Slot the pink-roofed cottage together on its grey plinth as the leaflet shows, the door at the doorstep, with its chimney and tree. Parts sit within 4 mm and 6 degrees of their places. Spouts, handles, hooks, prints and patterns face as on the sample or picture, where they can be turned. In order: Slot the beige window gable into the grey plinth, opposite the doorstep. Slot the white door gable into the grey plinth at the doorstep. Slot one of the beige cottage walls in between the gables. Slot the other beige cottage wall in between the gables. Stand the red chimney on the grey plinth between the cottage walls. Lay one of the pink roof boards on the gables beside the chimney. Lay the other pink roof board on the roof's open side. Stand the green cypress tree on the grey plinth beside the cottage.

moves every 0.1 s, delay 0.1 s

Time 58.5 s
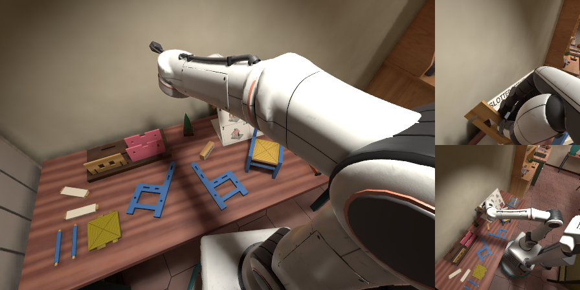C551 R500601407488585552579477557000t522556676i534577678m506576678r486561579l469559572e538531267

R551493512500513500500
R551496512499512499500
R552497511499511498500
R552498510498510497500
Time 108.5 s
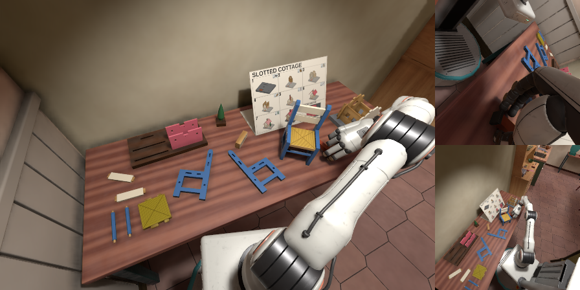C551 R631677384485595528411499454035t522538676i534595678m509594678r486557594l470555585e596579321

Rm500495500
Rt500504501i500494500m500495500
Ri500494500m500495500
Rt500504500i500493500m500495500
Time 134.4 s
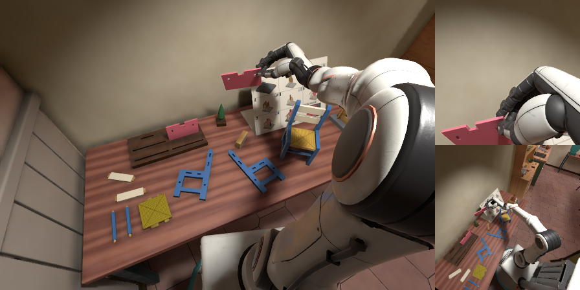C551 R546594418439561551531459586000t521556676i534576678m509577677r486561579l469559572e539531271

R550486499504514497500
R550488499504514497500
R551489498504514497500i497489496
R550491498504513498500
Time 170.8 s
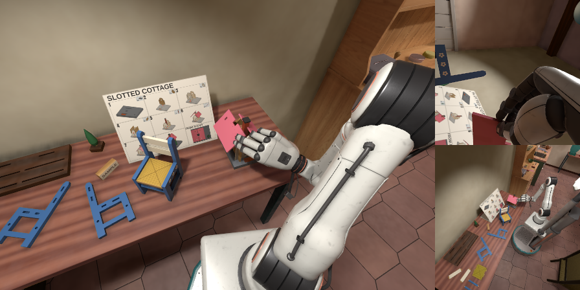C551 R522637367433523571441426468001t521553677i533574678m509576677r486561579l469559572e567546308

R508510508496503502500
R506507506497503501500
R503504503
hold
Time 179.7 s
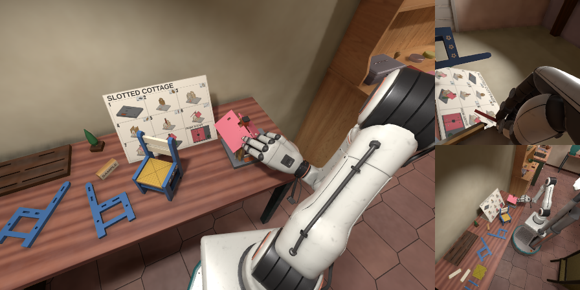C551 R530646371443531576436425483000t524559675i534572677m509575677r486561579l469559572e572549309

R500500500500500500500t498502499i499498499m500498499r500499502l501499502
Rt498501500i499498500m500499500r500498504l501499504
Rr500498505l501498504
Rr500499504l501499504
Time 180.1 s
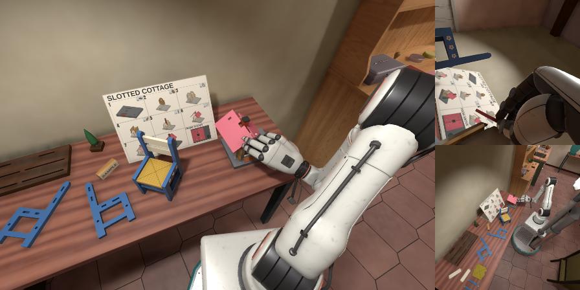C551 R530646371443531576436425483000t523558675i533573678m509575677r486560582l469558575e572549309

Rm500498499
Rt499500499i500501499m500500499r500499503l501499502
Rt499495500i501509501m500505500r500498504l500499502
Rt499492501i501511501m500509501r500499507l500500504
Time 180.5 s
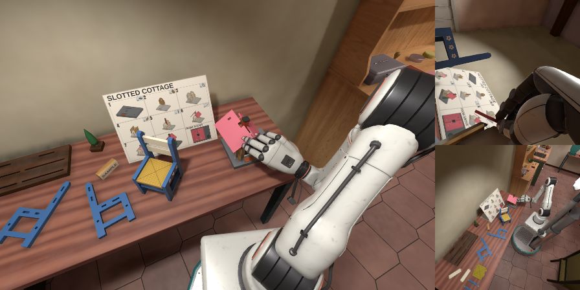C551 R530646371443531576436425483000t523557675i533573678m509576677r486558586l470557578e572549309

Rt499491502i500510501m500508501r500499507l500500504
Rt499493501m500506500r500500503
Rt500497500i500502499m500502500r500500502l500500502
Rl500499502
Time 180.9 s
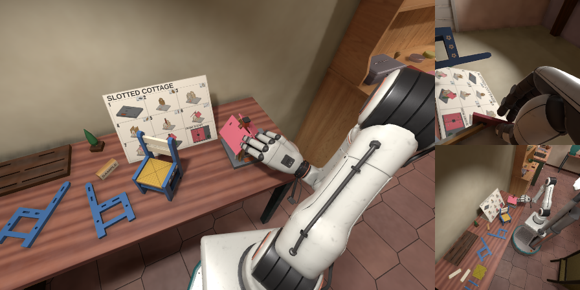C551 R530646371443531576436425483016t521547677i534584678m509586678r486557593l469556583e572549309

Rt500501500m500499500
Rl501499501
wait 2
R500499501501496498500
R500499503502491497500
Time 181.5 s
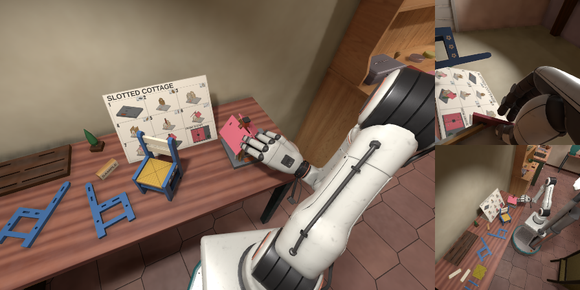C551 R530646372442531575436426481015t521548677i534585678m509585678r486557594l470555584e572549309

R500499503503489496500
R501500503503489496500
R501499503503488496500
R501499503503489496500
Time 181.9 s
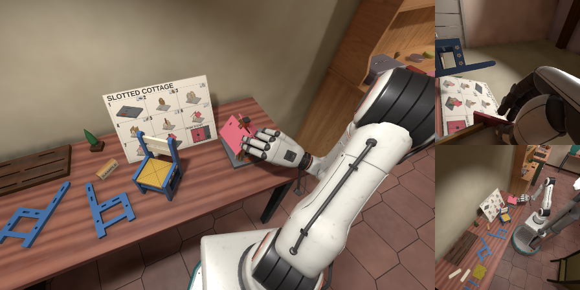C551 R530646372431532565436431467015t521548677i534585678m509585678r486557594l470555584e572551312

R500499502502493498500
hold
R499500499500500500500
hold
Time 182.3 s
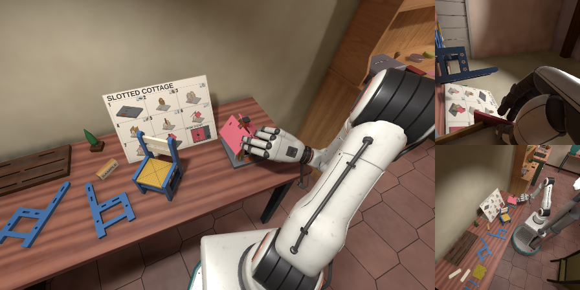C551 R530646373428532561437432462015t522549677i534585678m509585678r486557594l470555584e571552313

Rt500503500i500498500m500497500
Rt500505500i500496500m500495500
Rt500505500
Rt500505500i500496500m500495500
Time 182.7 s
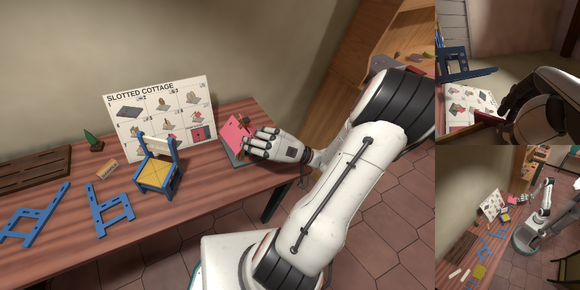C551 R530646373428532562437432462007t522553677i534581678m509581678r486557594l470555584e571551313

Rt500505500i500496500m500495500
Rt499500500i500496500m500495500
Ri500495500m500500499
Rt500506498i499499499m500498498r500500499
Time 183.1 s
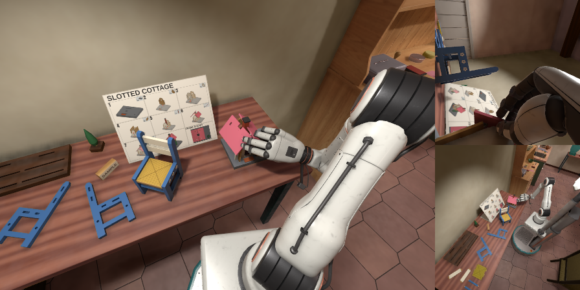C551 R530646373428532562437432462004t521552677i534577678m509578678r486557594l470555584e571551313

Rt501514496i499498499m500496498r500500496l500501497
Rt502519494i498495498m500493497l501500496
R500499500t502518494i498493498m499492497r500500496l501501496
Ri498492497m499491496r500500496l501501496
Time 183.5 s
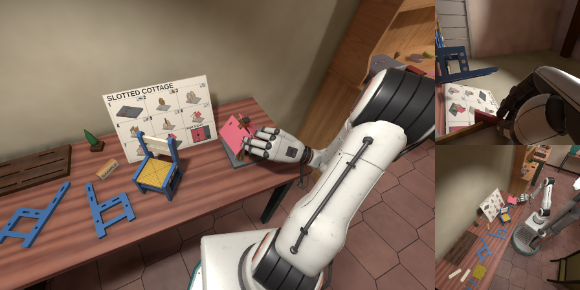C551 R530646373428532562437432462001t522556677i534578678m509578678r486557590l470556580e571551313

Rr500500496
Rr500500496l500501497
Rr499501496l500501497
hold
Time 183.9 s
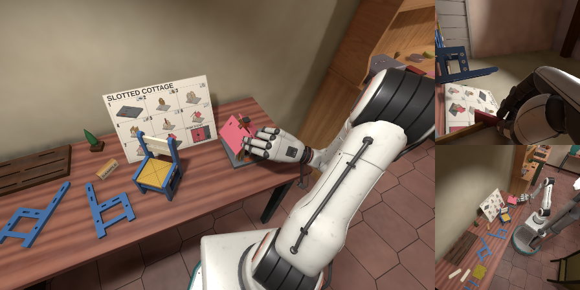C551 R530646373428532562437432462001t522556677i533578678m509578678r486558585l470558576e571551313

R499500499501501501500r500501496l500501497
R499501498502502502500
R499501498502503503500r500501497l500501497
R499501498502503503500
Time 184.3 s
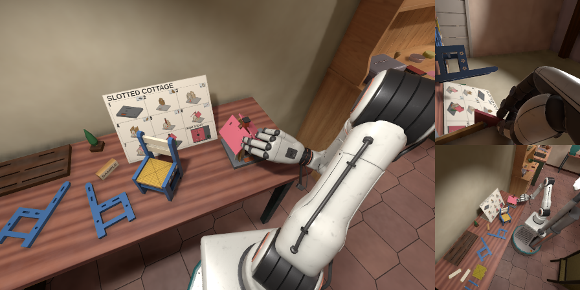C551 R530646373429529564438431462001t521556677i533578678m509578678r486558581l469559573e572552314

R499501498502503503500r499502498
R500501498502503503500
R500501498502502503500
R499501498502502503500
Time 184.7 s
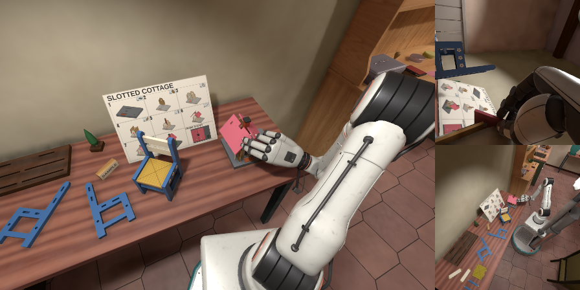C551 R530647372430523568440430462001t521556677i533578678m509578678r486560580l469559572e574554315

R499500499502502502500
R499500499
R499500499500501500500
R500499499499502500500
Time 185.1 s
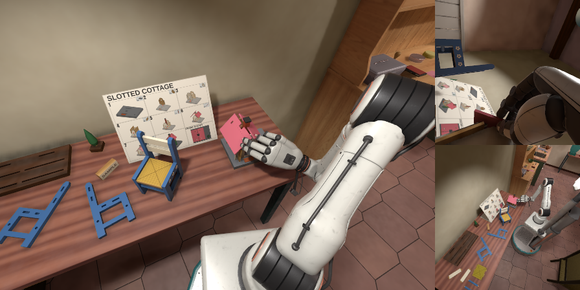C551 R529647372431522569440429463001t521556677i533578678m509578678r486560580l469559572e575555316

R500499499498502500500
R499499499497502499500
R499498499497503499500
hold
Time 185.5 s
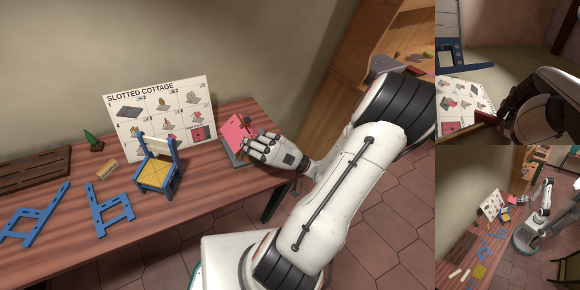C551 R529647372434525571438429467001t521556677i533578678m509578678r486560580l469559572e574553314

R499499499499501500500
R500500499
hold
hold
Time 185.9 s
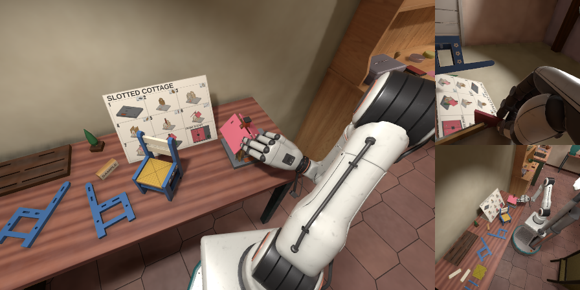C551 R529647372435525571438428469001t521556677i533578678m509578678r486560580l469559572e574553314

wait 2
R500499498500500501500
R500499497
R500500497
R500500498500501500500
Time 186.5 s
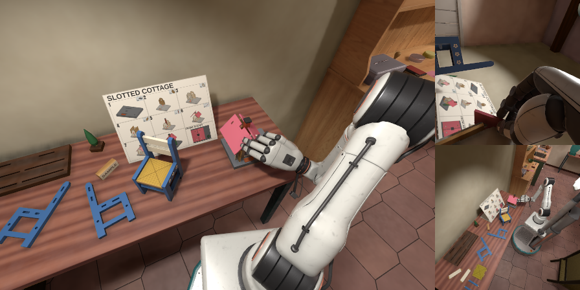C551 R530647371435525571438428469001t521556677i533578678m509578678r486560580l469559572e574553314

R500500499501501500500
R500500499501502501500
R500500499501502501500
hold
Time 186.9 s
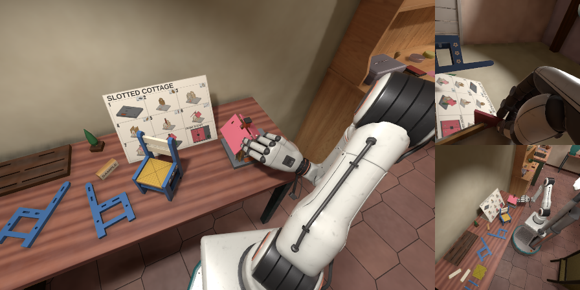C551 R530647371436523573438428469001t521556677i533578678m509578678r486560580l469559572e575553314

R499499500500501500500
R499499501499502500500
R499499501498502499500
R500499499498502499500
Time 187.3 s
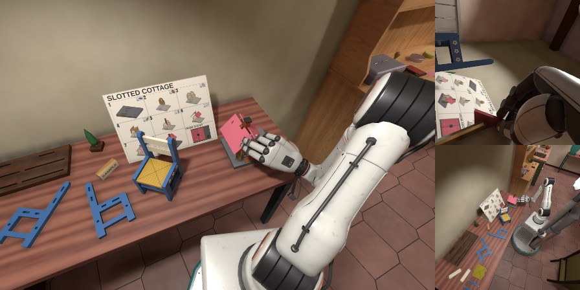C551 R529647372437525574437428471001t521556677i533578678m509578678r486560580l469559572e574553313

R500499499
R500499499499501500500
hold
hold
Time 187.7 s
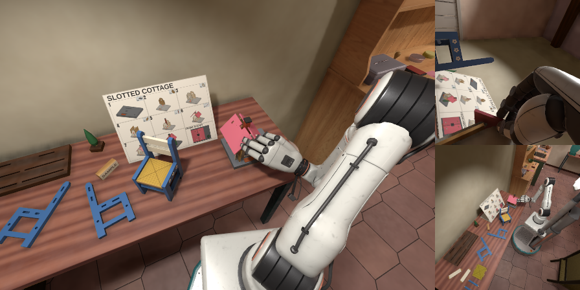C551 R529646372439526574437427473001t521556677i533577678m509578678r486560580l469559572e573552312

hold
hold
hold
R501500500
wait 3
R500499499
R499498499499501500500
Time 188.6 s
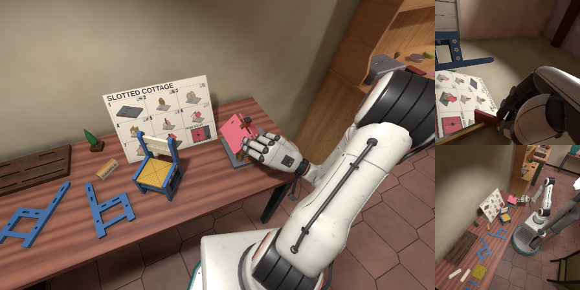C551 R530647372439526574437427473001t521556677i533577678m509578678r486560580l469559572e573552312

R498497498498502500500
R498497498
R499498498499501500500
R500499498500502500500
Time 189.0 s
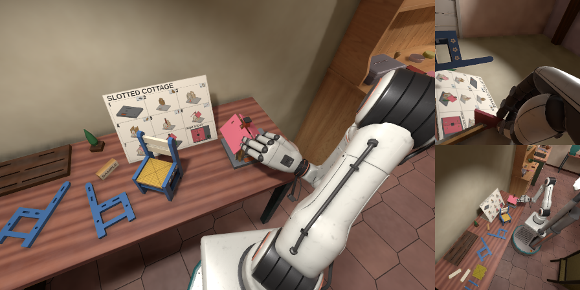C551 R529646371440528575436427476001t521556677i533577678m509578678r486560580l469559572e572550311

hold
R500499498
hold
R500500498501501500500
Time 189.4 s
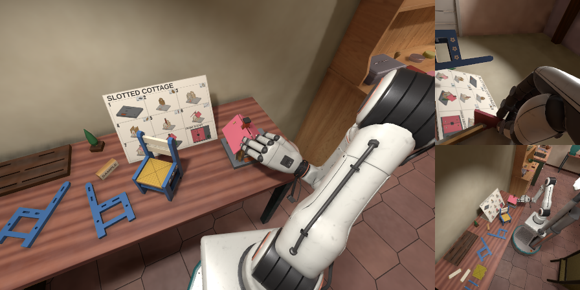C551 R529646371441528576436427477001t521556677i533578678m509578678r486560580l469559572e572550310

hold
R500499499
hold
hold
hold
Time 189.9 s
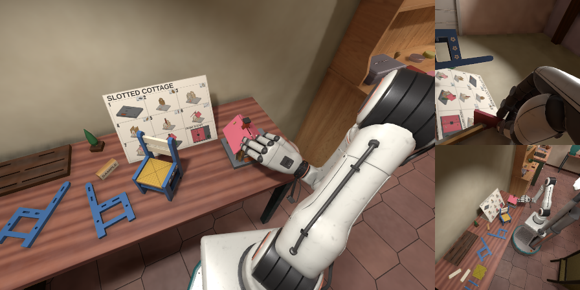C551 R529646371442527576435427477001t521556677i533578678m509578678r486560580l469559572e572550310

R501500500
R501501500501499501500
R502502500502498501500
R502502501502498501500
R502502501502498501500
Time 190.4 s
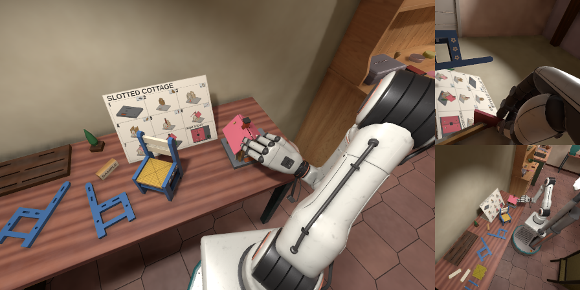C551 R530646371439525576437427474001t521556677i533578678m509578678r486560580l469559572e574552312

R501502501502498501500
R501502501
R501502501502499500500
hold
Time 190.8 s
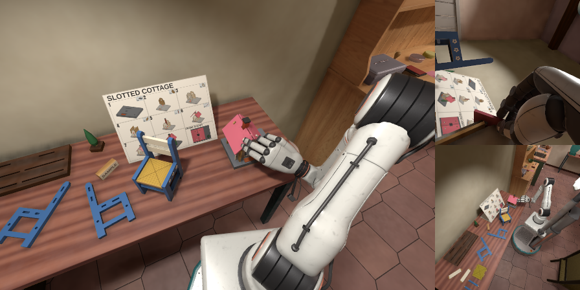C551 R530647372437522575438427470001t521556677i533578678m509578678r486560580l469559572e575554315

R501500499
hold
Rt503516495i499494498r500502499
hold
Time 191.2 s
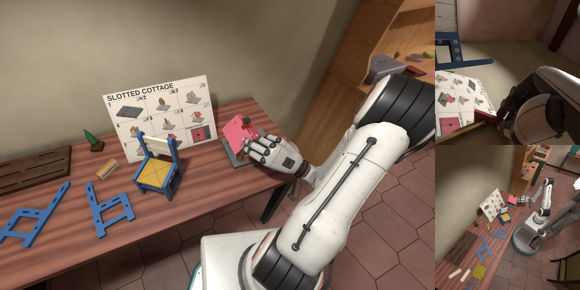C551 R530647372437522575438427470001t522556677i534578678m509578678r486561579l469559572e576555315

Rt502508498i499497499m499495498r500501500
Rt499500500i499500500m500499500r500499500
Rt500499500i500501500m500501500
Rt500498500i500501500m500502500r500499500
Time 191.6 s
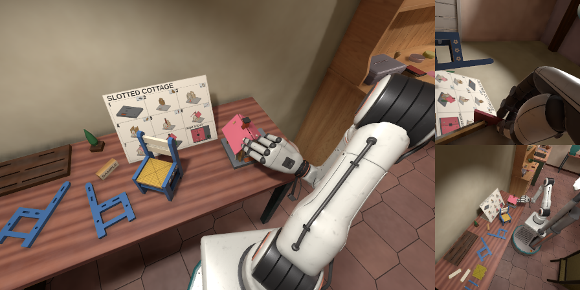C551 R531647372437522575438428470004t521554677i533579678m509579679r486560580l469559572e576555315

Rt500498499i500502499m500502499
Rt500497499i500503499m500502499
Rt500495500i500506500m500504500r500500504l501498505
Rm500504500r500498505l500498505
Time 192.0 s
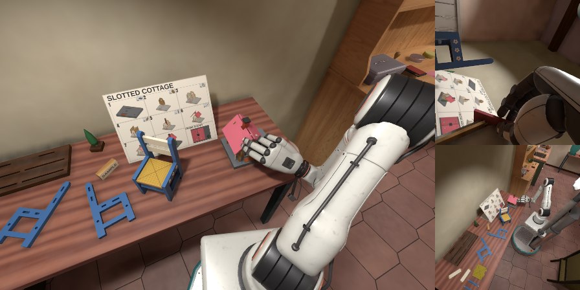C551 R531647372437522575438427470010t521551676i533583677m509582678r486560580l469559573e576555315

Ri500502501r500496507l501497505
Rm500501500r500498508l501499506
Rl500500505
Rr500501505l500500504
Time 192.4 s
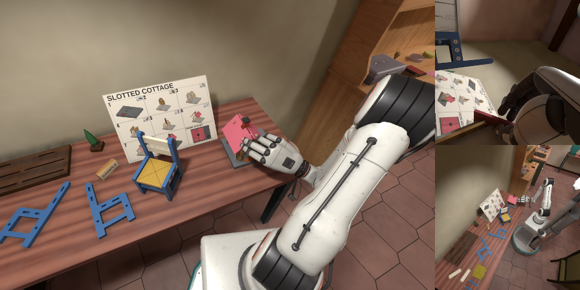C551 R531647372437522575438427470015t521549677i533585678m509585678r486557590l470556581e576555315

Rr500500503l500500503
Rr500500503
Rl501500502
R503498495t500495500i500505500m500504500
R510496488t500489500i500510500m500510500
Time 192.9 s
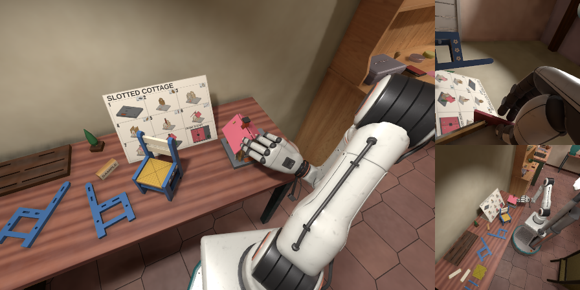C551 R531647371437522575438427470015t521549677i533585678m509585678r486557594l470556584e576554314

R513489482501498498500t500485500i500514500m500514500
R512480480502496493500i500511500
R507473482503494488500
R503468484504492485500
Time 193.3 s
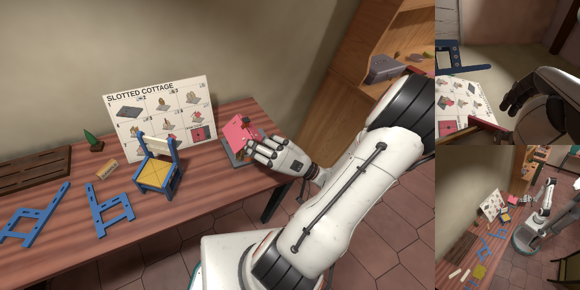C551 R536642364437525573434432466044t521534677i533599678m509599678r486557594l470556585e572546303

R499467487505491485500
R496468489505490485500
R494471490505489486500
R492474492505488487500
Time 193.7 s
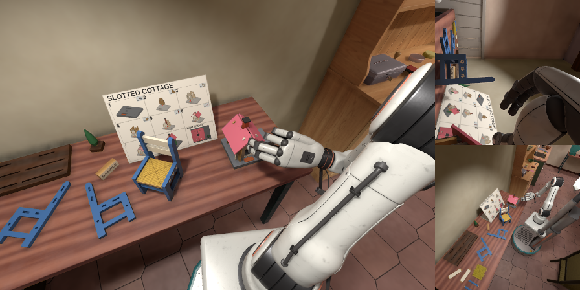C551 R536629358435535567426452453046t521533677i533600678m509600678r486557594l470556585e557535288

R491476493505487487500
R490478494505487488500
R489479495506487488500
R488481496506487489500
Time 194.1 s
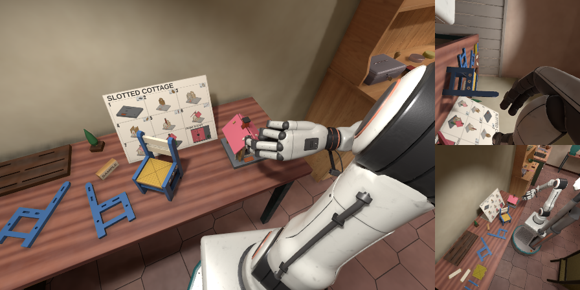C551 R532619355431544558428470437046t521533677i533600678m509600678r486557594l470556585e546532279

R487482497506486489500
R487483498506486490500
R486484498506486490500
R485485498506486490500
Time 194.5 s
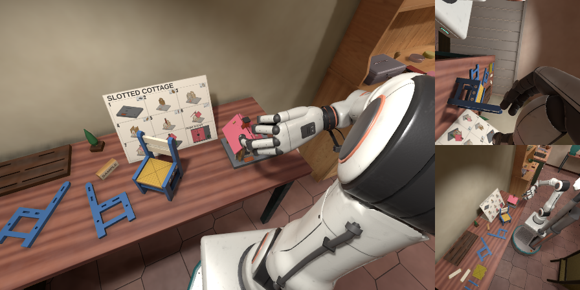C551 R526612353429551548439489421046t521533677i533600678m509600678r486557594l470556585e540531273

R485485498506486490500
R484486498507486491500
R484487499507486491500
R484488500507486491500
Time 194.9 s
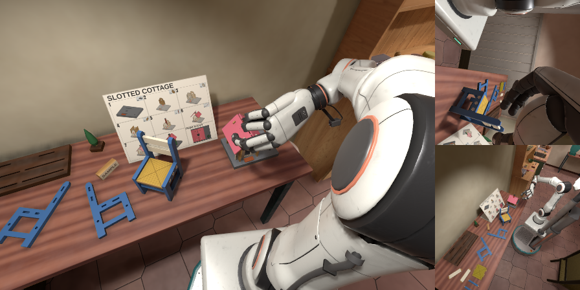C551 R518606352428559537459508409046t521533677i533600678m509600678r486557594l470556585e537531268

R484488500506486492500
R483489499506485492500
R483489500507485492500
R483490501508485493500
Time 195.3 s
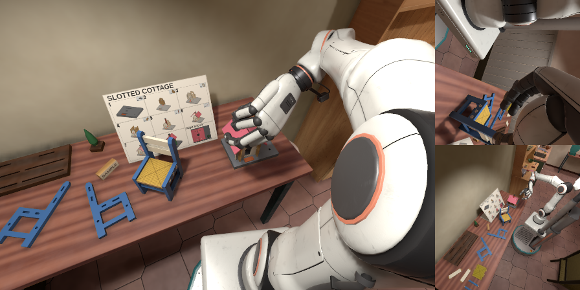C551 R512602351429565528479519404046t521533677i533600678m509600678r486557594l470556585e537531266

R483491501508485493500
R482491500507485493500
R481491501507485494500
R482492501507485494500
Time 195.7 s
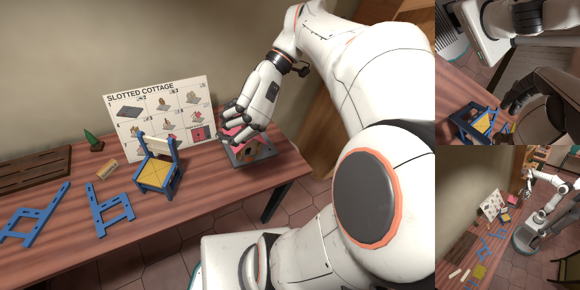C551 R504598351431570520504531405046t521533677i533600678m509600678r486557594l470556585e537531266

R482493501508485494500
R481493501508485494500
R481493502508485495500
R480493502508485495500
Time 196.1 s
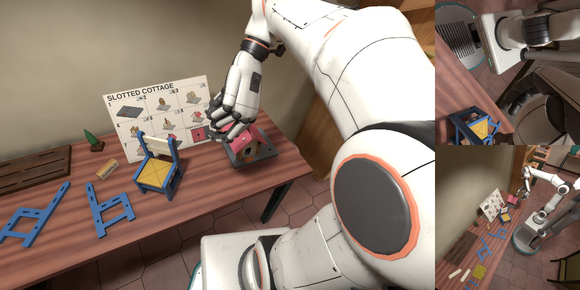C551 R495595351435575512532541415046t521533677i533600678m509600678r486557594l470556585e537531267

R480494502508485495500
R480495502508484495500
R480495503508484495500
R479495503508485496500
